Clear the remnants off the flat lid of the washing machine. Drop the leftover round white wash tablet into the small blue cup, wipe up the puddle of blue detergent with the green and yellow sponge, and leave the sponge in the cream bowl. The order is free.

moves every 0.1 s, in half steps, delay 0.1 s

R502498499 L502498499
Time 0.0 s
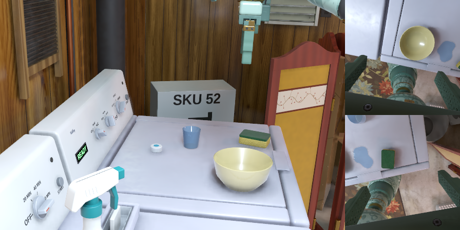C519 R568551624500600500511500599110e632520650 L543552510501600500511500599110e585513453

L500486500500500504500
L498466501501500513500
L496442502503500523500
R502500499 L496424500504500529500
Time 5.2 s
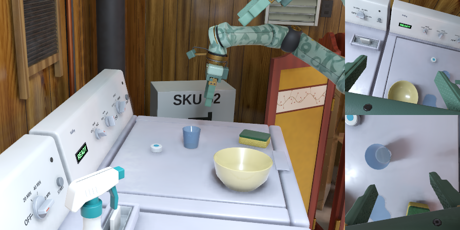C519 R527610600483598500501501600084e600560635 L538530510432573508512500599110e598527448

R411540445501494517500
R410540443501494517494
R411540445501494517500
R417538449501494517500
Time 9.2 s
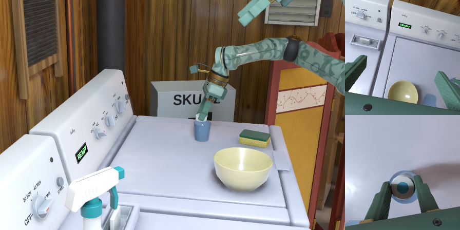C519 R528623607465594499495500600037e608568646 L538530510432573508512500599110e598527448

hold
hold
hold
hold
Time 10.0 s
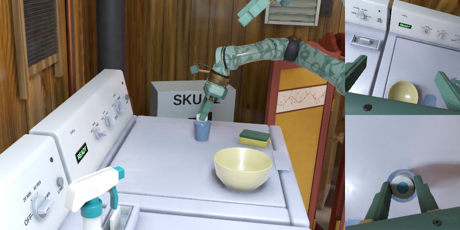C519 R528623607466594499495499600037e608568647 L538530510432573508512500599110e598527448

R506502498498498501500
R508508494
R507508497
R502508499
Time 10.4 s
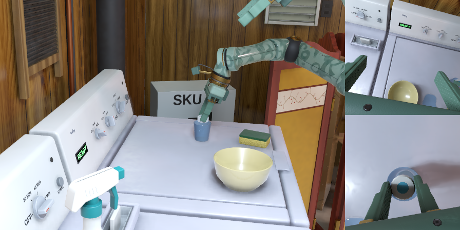C519 R529625606466594498494500600037e609569647 L538530510432573508512500599110e598527448

hold
R502502499500500500517
hold
hold
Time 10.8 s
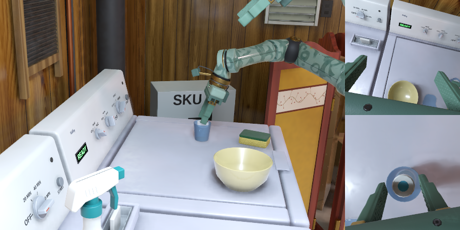C519 R529626606466594498494500600054e608569647 L538530510432573508512500599110e598527448

hold
R502496499
R506476499
R515458500499502498508
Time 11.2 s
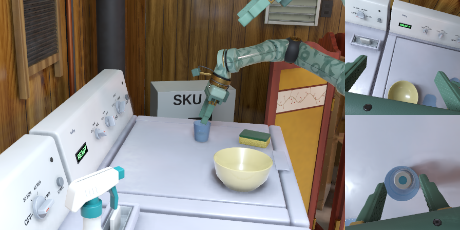C519 R529624606466594498494500600054e609569647 L538530510432573508512500599110e598527448

R533464496499510494500
R551480493497518488513
R569496492496522482500
R581506491496526480511
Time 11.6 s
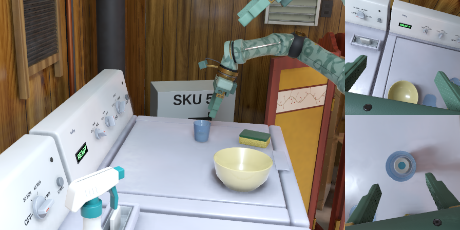C519 R540619605473596500506502600072e613564649 L538530510432573508512500599110e598527448

R588508488495528478500e527476508
R588508488495528478511
R585510489495528478500
R580514489495528478506
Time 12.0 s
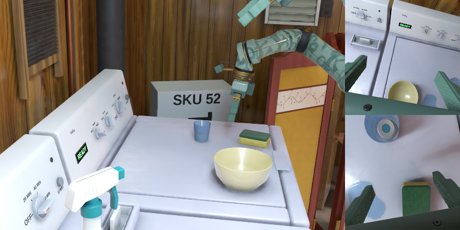C519 R559621603489599501527503596094e619560651 L538530510432573508512500599110e598527448

R576522489496524480500
R571528489498518486500
R557534491499510492500
R541534493
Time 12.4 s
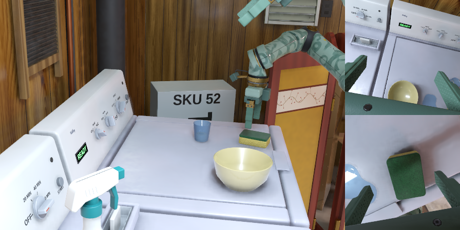C519 R574627601499600500541501591100e624561654 L538530510432573508512500599110e598527448

R523520497
R506506499
hold
hold
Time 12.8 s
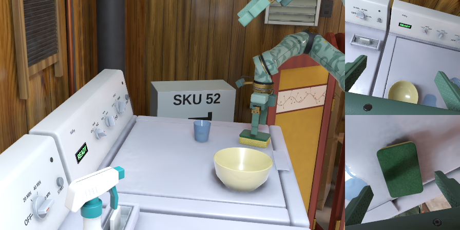C519 R576630601499600499541501591100e624562655 L538530510432573508512500599110e598527448

R495514504501500497500
R489530509
R488534507
R493534505
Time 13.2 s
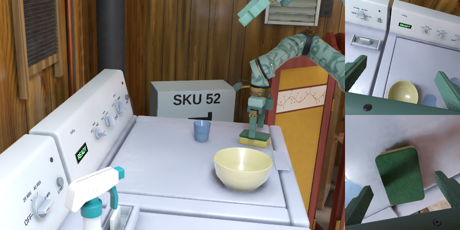C519 R574635602501600500541500591100e622565655 L538530510432573508512500599110e598527448

R499532503
R500526500
R502514499
R502504499
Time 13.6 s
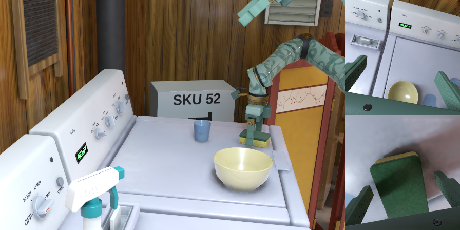C519 R574640602501600500541500591100e621567655 L538530510432573508512500599110e598527448

R500500500502500499500
R500498500502500499460
R500498500500500500460
R502500499500500500460
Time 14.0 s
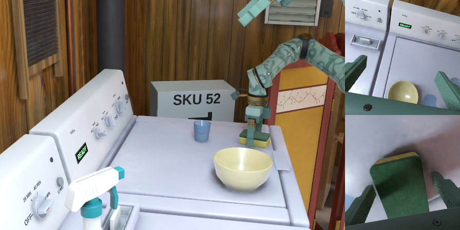C519 R574640602501600500541499591062e620567655 L538530510432573508512500599110e598527448

R502500499500500500486
hold
hold
R502496499
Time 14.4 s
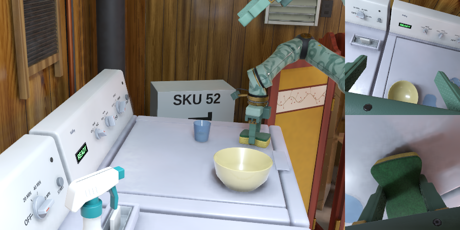C519 R574640602501600500541499591049e620567655 L538530510432573508512500599110e598527448

R500476496
R500460489500498500500
R500466485500486500500
R499484483500472500500
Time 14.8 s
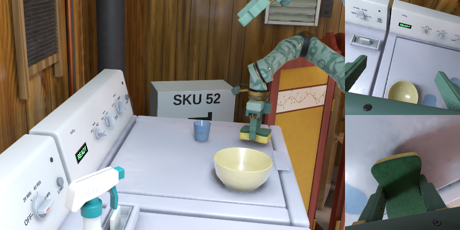C519 R574635601501600501537499593049e620564653 L538530510432573508512500599110e598527448

R497494477500466500500
R497498473500464500500
R499498468500462500500
R499500468500462500500
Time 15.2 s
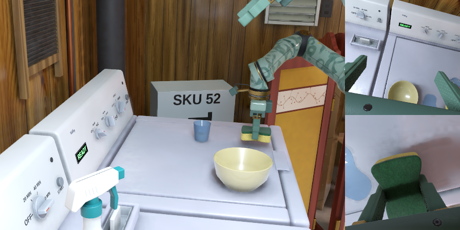C519 R573634595501600501510499600049e616564651 L538530510432573508512500599110e598527448

R497502469500462500500
R497502469498464501500
R497500469497464499500
R499500468499462498500
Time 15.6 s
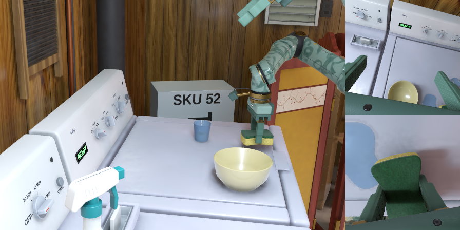C519 R572634588501600500481500598049e611565648 L538530510432573508512500599110e598527448

R499500468500464500500
R497500469500464500500
R498500470500462500500
R497502469500462500500
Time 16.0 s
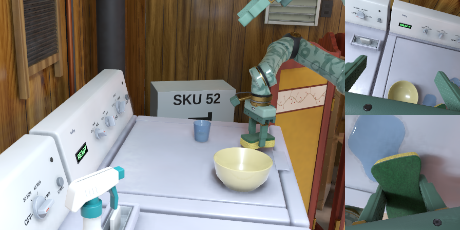C519 R572634581501600500454500589049e606565643 L538530510432573508512500599110e598527448

R497502469498464501500
R499500468498464501500
R499500468500464500500
R498500470500464500500
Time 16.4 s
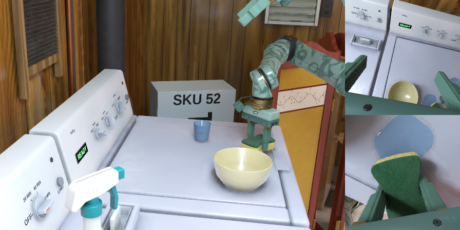C519 R572635574501600500431500572049e600567639 L538530510432573508512500599110e598527448

R498500475500470500500
R499500483500478500500
R500500491
hold
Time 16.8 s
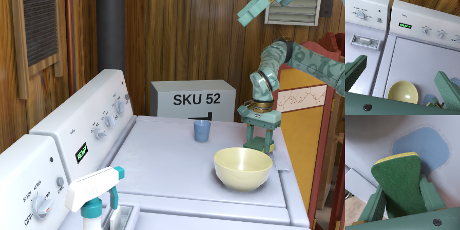C519 R571635570501600500420500560049e598568636 L538530510432573508512500599110e598527448

R502498499500500500500
hold
R502502499
R499514498
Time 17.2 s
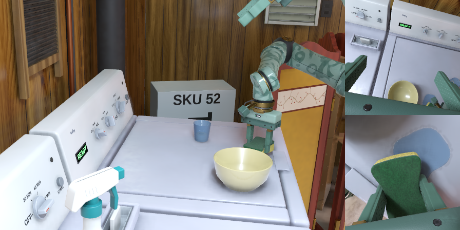C519 R571636570501600500420500560049e598568636 L538530510432573508512500599110e598527448

R499524498
R499528498499498503500
R498526501
R489514509500500500500
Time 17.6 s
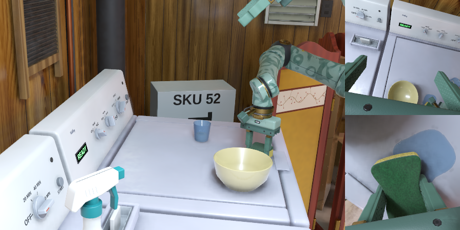C519 R571641569500600500419500559049e596572636 L538530510432573508512500599110e598527448

R478504518
R469504524
R464504529
R464502529
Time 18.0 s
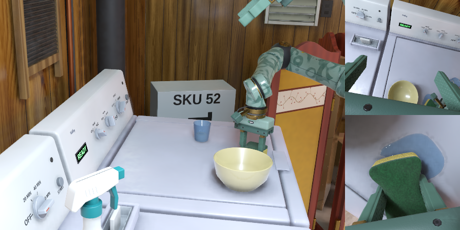C519 R565641574500600499419501559049e597573638 L538530510432573508512500599110e598527448

R466502528
R470502526
R471500524
R476484519
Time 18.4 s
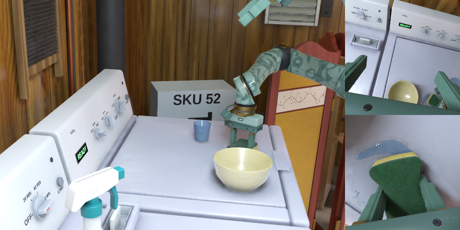C519 R558641579500600500419501559049e598575639 L538530510432573508512500599110e598527448

R477468517
R468476521
R461494526
R467518519
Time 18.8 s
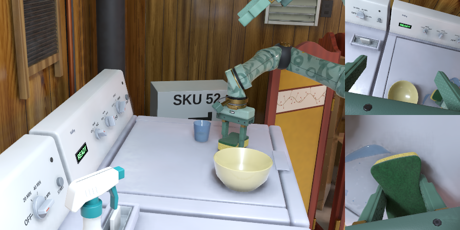C519 R551637583500600500419500559049e598574638 L538530510432573508512500599110e598527448

R477530508
R485520487
R492506466
R502504455
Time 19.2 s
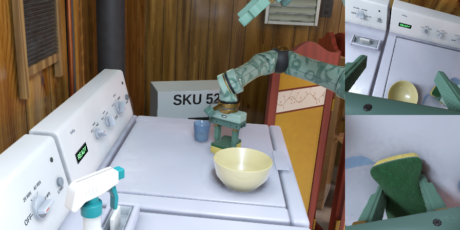C519 R547641581500600500419500559049e594576635 L539530510432573508512500599110e598527448

R512502453
R528502459
R539502465e499484494
R542502466e499484494
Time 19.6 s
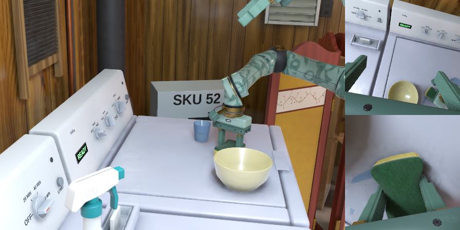C519 R552641573500600500419500559049e593574632 L538530510432573508512500599110e598527448

R543502468
R543502468
R543502468
R545502467
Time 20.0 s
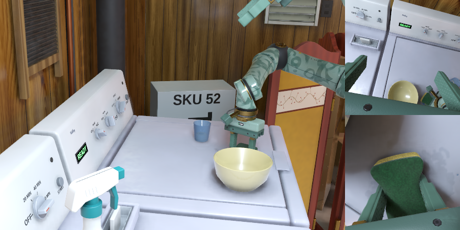C519 R561641566499600500419499559049e592572630 L538530510432573508512500599110e598527448

R542500471
R535488476
R529478481
R532480478
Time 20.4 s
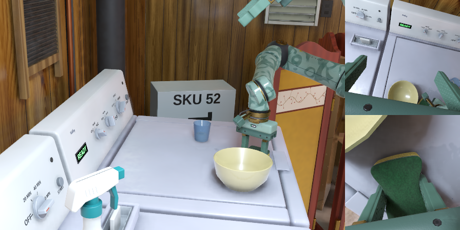C519 R568639561500600500419500559049e592568628 L538530510432573508512500599110e598527448

R535492474500500500500
R528512479
R517526488
R500520500
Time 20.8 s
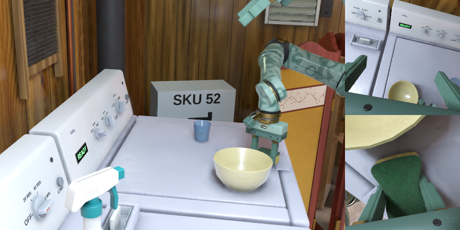C519 R574641557500600500419500559049e590568625 L538530510432573508512500599110e598527448

R487504510
R484488513
R485470511
R487440501
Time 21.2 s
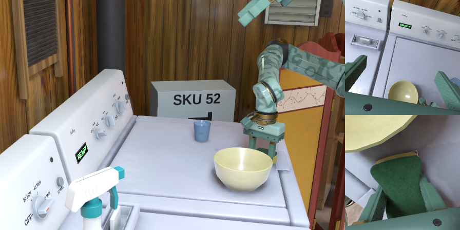C519 R571638559500600500419500559049e591567627 L538530510432573508512500599110e598527448

R489416490
R484412472
R476426456
R462454433
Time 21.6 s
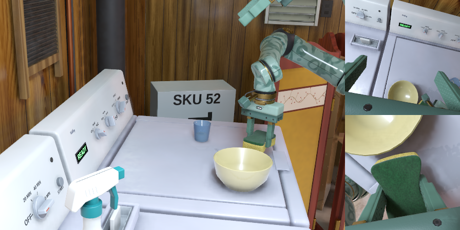C519 R567621553500600500419500559049e592557620 L538530510432573508512500599110e598527448

R452480414
R449494407
R449498409
R459500426
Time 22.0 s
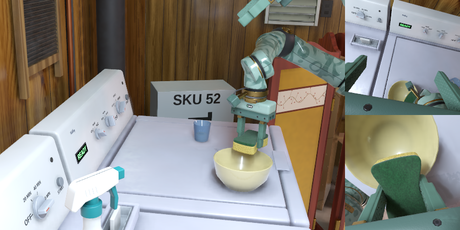C519 R556618534501600501419500559049e585557599 L538530510432573508512500599110e598527448

R470500446
R484500472
hold
hold
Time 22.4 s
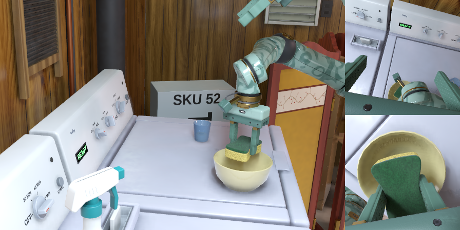C519 R552618526501600501419500559049e584558591 L538530510432573508512500599110e598527448

hold
hold
hold
R502500499
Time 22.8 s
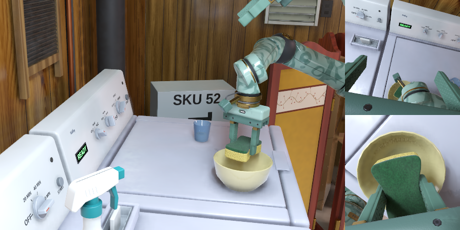C519 R552618526500600500419500559049e584558591 L538530510432573508512500599110e598527448

hold
hold
hold
hold
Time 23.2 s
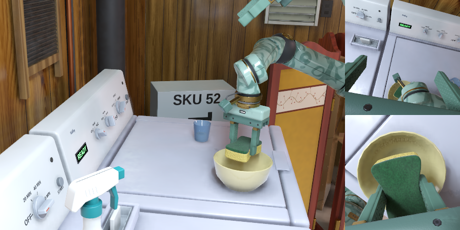C519 R552618526500600500419500559049e584558591 L538530510432573508512500599110e598527448

hold
hold
hold
hold
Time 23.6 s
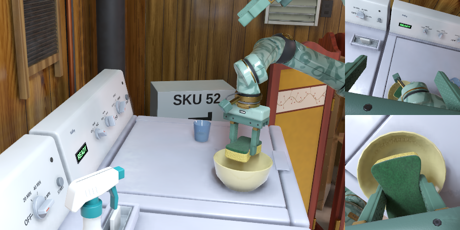C519 R552618526500600500419500559049e584558591 L538530510432573508512500599110e598527448

hold
hold
hold
hold
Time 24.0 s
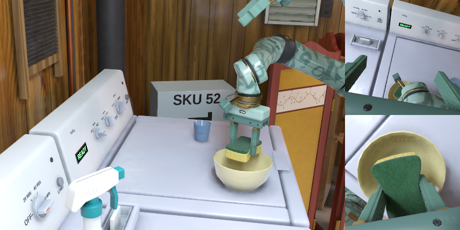C519 R552618526500600500419500559049e584558591 L538530510432573508512500599110e598527448

hold
hold
hold
hold
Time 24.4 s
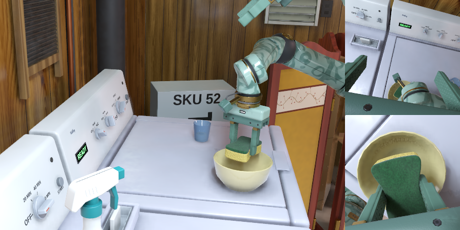C519 R552618526500600500419500559049e584558591 L538530510432573508512500599110e598527448

hold
hold
hold
hold
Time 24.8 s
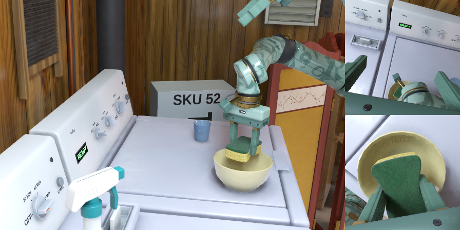C519 R552618526500600500419500559049e584558591 L538530510432573508512500599110e598527448

hold
hold
hold
hold
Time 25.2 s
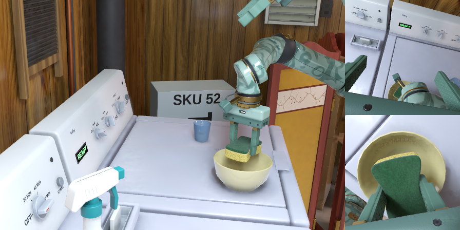C519 R552618526500600500419500559049e584558591 L538530510432573508512500599110e598527448

hold
hold
hold
hold
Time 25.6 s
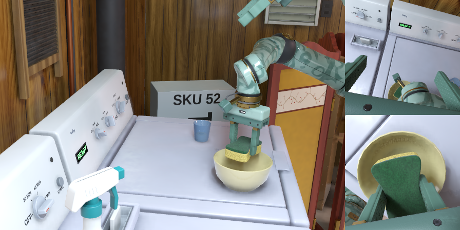C519 R552618526500600500419500559049e584558591 L538530510432573508512500599110e598527448

hold
hold
hold
hold
